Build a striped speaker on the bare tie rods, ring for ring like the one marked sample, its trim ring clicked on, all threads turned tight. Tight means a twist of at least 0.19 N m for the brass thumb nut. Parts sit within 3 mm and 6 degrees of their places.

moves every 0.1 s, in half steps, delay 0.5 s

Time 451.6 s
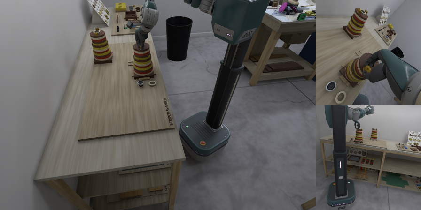C545 R475622494500600500454500589018t517529624i524561625m506564626r490543556l478542551e495553549

Ri500506500r500498507l501498506
Rr500499505l500499504
Rt501500500l500500503
Ri499500500r500500502l500500502
R503484496r500500502
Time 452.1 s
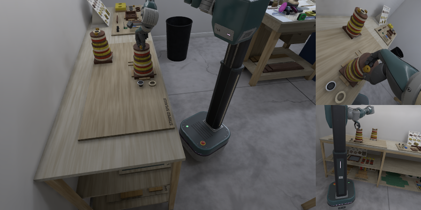C545 R475622495500600501454500589031t514523624i524569625m506570625r490542558l478541552e495553549

R501456492r500500502e509464495
R498442469500488500500t500494500i500505500m501505500r500500502l501500501e511448477
R494448432500468500500t500490500i500509500m501510500e504456456
R489480407500450500500i500509500e494482443
R486522403500442500500m500505500l500499501e488504442
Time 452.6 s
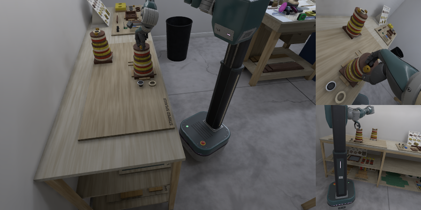C545 R475622495501600501454500589037t515521624i524573625m506573625r490540564l478540558e495553549

R489566422500436500500e486526459
R493596452500432500500e485540490
R499612480500432502500e486550512
R503620494498438502500
R506620499498442500500e487580530
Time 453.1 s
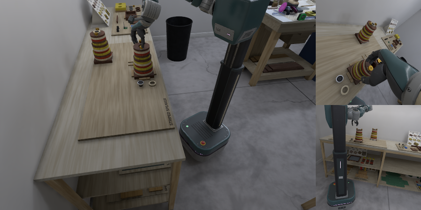C545 R473613480501600500433500574054t515512624i523581625m507582625r490540566l479540559e496544541

R506618499498444500500e491584533
R506604499498456500500e495582532
R506580501498474500500e499566522
R504550501
R504522501500496502500
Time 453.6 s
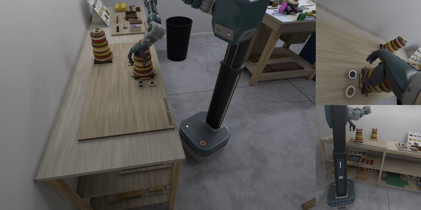C545 R471639471500600501403500526056t515511624i523582625m506582625r490540566l479539560e492554537

hold
R504502501500500500500
hold
R502508500
R504524499
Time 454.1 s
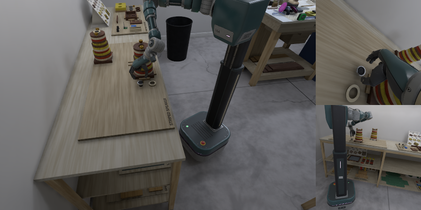C545 R471660471500600500400500499056t515511624i523582625m506582625r490540566l479539560e491571543

R506534499
R504532499
R504528499t500507500i500494500m500494500
R504526501i500489500m500489500
R504520501m500493500
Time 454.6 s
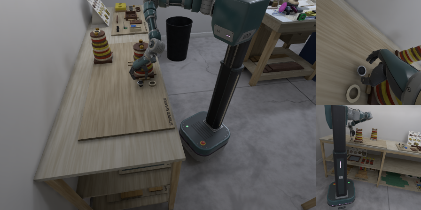C545 R471662471500600500400500499056t515511624i523582625m506582625r490540566l479539560e491572542

R502508498t500504500i500495500m500495500
Rt500504500i500498500m500497500
hold
Rt500505499i500497499m500497499
Rt502519496i499490498m500491497r500500497l500501498
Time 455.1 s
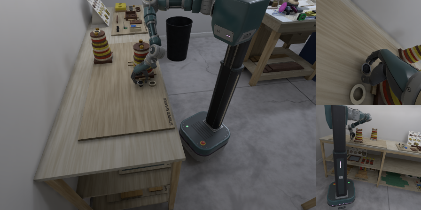C545 R472670471500600501400500499043t515517624i523575625m506575626r490540566l479539560e490577540

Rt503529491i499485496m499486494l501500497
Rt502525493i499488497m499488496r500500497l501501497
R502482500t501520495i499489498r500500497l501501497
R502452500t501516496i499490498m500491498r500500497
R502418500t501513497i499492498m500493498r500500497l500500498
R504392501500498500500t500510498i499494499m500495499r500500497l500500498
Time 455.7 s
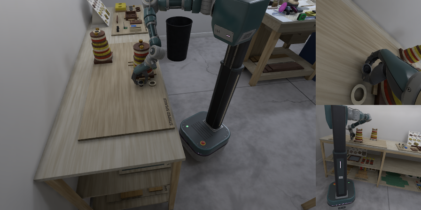C545 R472671471500600501400500499035t515521624i524571625m506571625r490540566l479539559e490578540

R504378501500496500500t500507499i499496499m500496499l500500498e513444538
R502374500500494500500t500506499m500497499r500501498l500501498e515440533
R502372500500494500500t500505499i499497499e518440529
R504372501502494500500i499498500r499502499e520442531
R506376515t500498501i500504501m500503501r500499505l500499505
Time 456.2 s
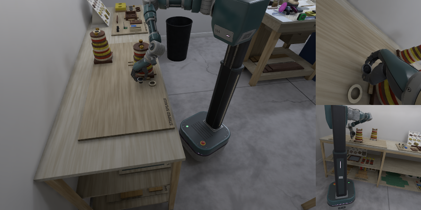C545 R471662471500600500400500499034t515521624i524570625m506570625r490540561l479540555e491573543

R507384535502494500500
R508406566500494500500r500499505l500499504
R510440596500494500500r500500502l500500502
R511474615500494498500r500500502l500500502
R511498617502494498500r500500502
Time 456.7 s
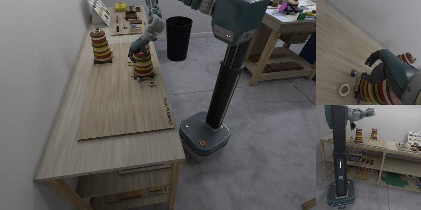C545 R471629471500600500400500494027t515525623i523567624m506568624r490541558l479541552e495558552

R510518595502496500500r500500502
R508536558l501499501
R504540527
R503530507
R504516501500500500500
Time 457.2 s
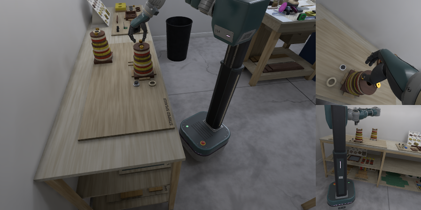C545 R473609490500600500401500489033t515523624i523571625m506571625r490540564l478540558e507558576

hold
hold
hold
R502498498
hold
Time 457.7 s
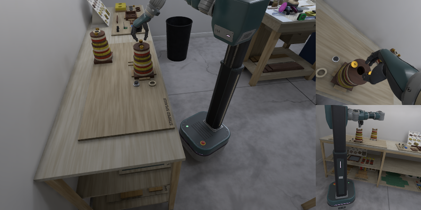C545 R474616505500600500401500487033t515523624i523571625m506571625r490540566l479539560e516568589

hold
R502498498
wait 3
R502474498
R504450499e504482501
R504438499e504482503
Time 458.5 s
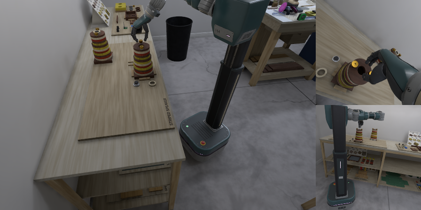C545 R474617505500600500401500487033t515523624i523571625m506571625r490540566l479539560e516568589

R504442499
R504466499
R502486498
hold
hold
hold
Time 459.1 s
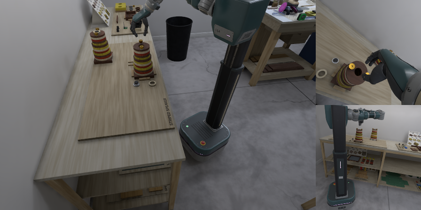C545 R474607505499600500401499487033t515523624i523571625m506571625r490540566l479539560e517565589

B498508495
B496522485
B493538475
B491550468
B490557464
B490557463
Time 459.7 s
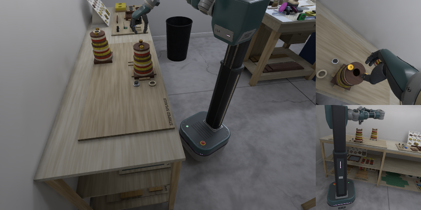C545 R474604505500600500401500487033t515523624i523571625m506571625r490540566l479539560e516564589

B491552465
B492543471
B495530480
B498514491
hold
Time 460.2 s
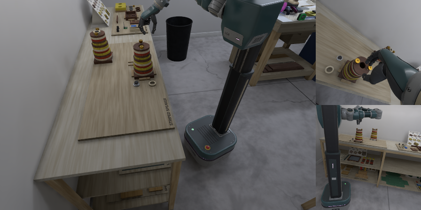C545 R489604501499600500400499495033t515523624i523571625m506571625r490540566l479539560e537564581

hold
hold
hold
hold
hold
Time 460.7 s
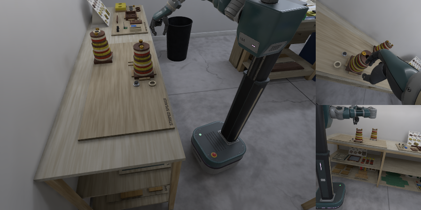C545 R503604497499600500400499505033t515523624i523571625m506571625r490540566l479539560e559565572

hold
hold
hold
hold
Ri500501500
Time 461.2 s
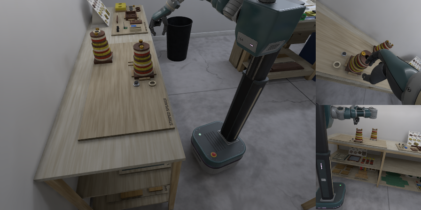C545 R502604498500600500400500504033t515523624i523571625m506571625r490540566l479539560e558564572

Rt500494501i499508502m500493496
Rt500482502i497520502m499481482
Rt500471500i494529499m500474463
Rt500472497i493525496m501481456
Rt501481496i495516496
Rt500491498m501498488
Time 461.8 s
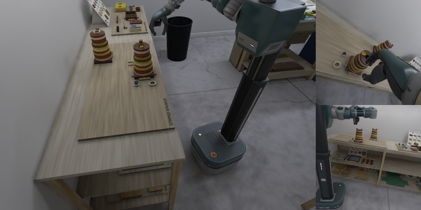C545 R502604497500600500400500505034t515523624i523572625m506571625r490540566l479539560e558564572

Rm500500495
hold
hold
hold
hold
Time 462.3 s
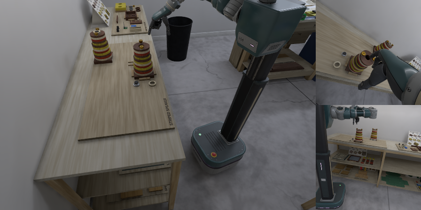C545 R502604497500600500400500504070t515490623i516605624m506544577r490540566l479539560e558564572

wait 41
R507512469510498501500t500507502i499491502
R511526437522496501500t500512502i499486502
R509538412530494500500t501515501i500483501
R503542410534494501500t500511500i500487500e407446391
R492550418534494503500t500509499i500495500e415458378
R480554430534494503500t500504500i500495500
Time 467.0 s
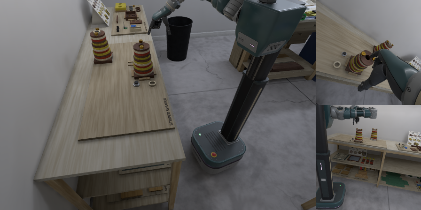C545 R502604497500600500400500504072t515488623i516606623m506544574r490540566l479539560e558564572

R463560446534494503500t500506500
R450564456534494503500t501509500i501490500r500500499l500500499
R442566465532494503500t500501500i500499500r499500500l500501500
R440566469532494503500t500505500i500494500l500500499e466526404
R438564471530494502500t500498500i500504500r500500501l500500501e473528409
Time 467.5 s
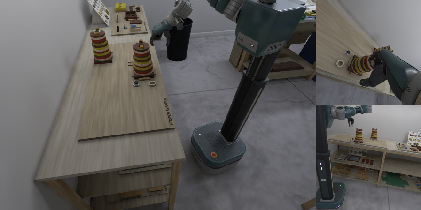C545 R502614479498597526400498499046t515505624i515587625m506544574r490540566l479539560e536552547

R438564471530494502500t500499500i500503500
R438566471530494502500
R439566473532494503500
R443566475530494502500e494572418
R450566481528494502500e497582435
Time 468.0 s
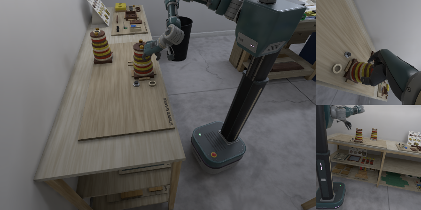C545 R488631469495584554400498494036t515511625i515581625m506544574r490540566l479539559e523555519

R465560491518496503500
R482552501e502564484
R493548509e502552500
R498548514e503542505
R498546512500498500500
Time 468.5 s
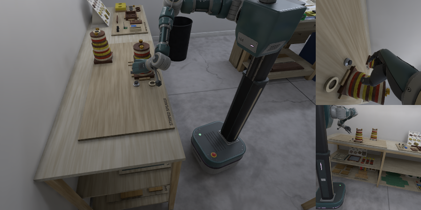C545 R471648462491565575401500488038t515510624i515583625m506544574r490540566l479539560e520569495

R501542510
R501526504
hold
hold
hold
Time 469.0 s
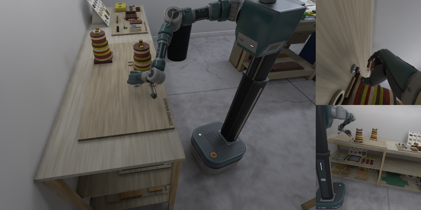C545 R466662463489559580401500487038t515510624i515583625m506544574r490540566l479539560e520584490

hold
hold
R504498501
hold
hold
hold
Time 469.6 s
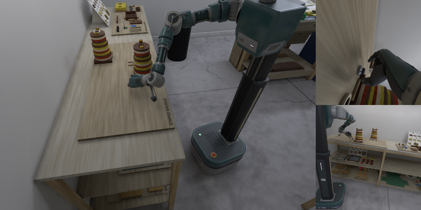C545 R465668465489559580401500486038t515510624i515583625m506544574r490540566l479539560e521588490

R501508510500500502500
R499518520e503526523
R500522526500500502500
R500520524
R502518516500500502500
R501516510500500502500
R501512506
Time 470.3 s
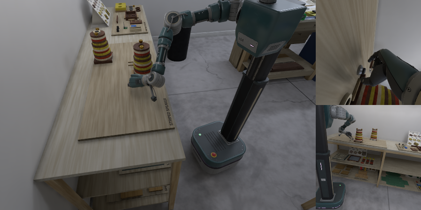C545 R465670466489559580401499486038t515510624i515583625m506544574r490540566l479539560e521588490

R501510504
hold
hold
Rt503500500
Rt503506500i500494500
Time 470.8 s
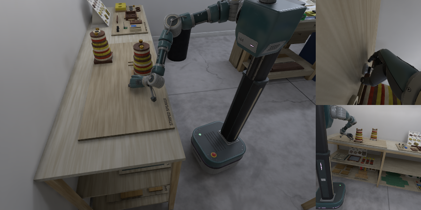C545 R465675471488559580401498486038t515510624i515583625m506544574r490540566l479539560e521593495

Rt503511500i500489500
Rt503512500i500488500
Rt503511500i500489500
Rt503508500i500495500
Rt502498500i500499500
Rt503505499i501492498m500500499r500500499l500500499
Rt503513497i502485496m500500497r500500497l500500497
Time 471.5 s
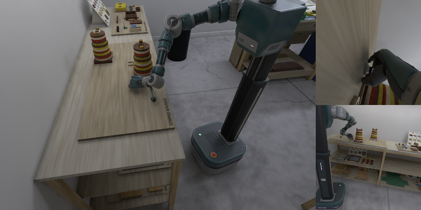C545 R464676471488559580401498486033t512513624i515579625m506544574r490540566l479539560e522594495

Rt504520496i503480495l501500497
Rm500500497r500500497
Rt504520496i503481495m500500497r500500497l501501497
Rm500500497r500500497
Rm500500497r500500497
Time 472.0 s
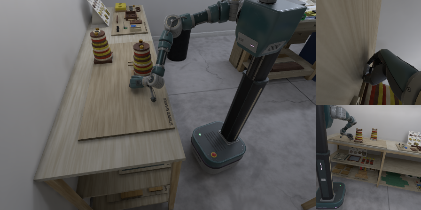C545 R464676472488559580401498486024t512519624i515571625m506544573r490540566l479539560e522594495

Rm500500497r500500497l500500498
hold
Rm500500497r500501497l500500498
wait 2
R504496499m500501498r499501499l500501499
R504490499
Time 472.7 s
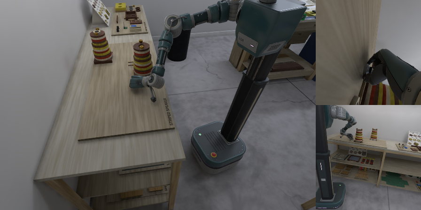C545 R464676472488559580401498486022t513520624i515570625m506544566r490540559l479540554e522594495

R503480496
R503474492t502514497i501486497r500501499l500501499
R505472491t501508499i500492499
R503474490r500502499
R503482492i501491498
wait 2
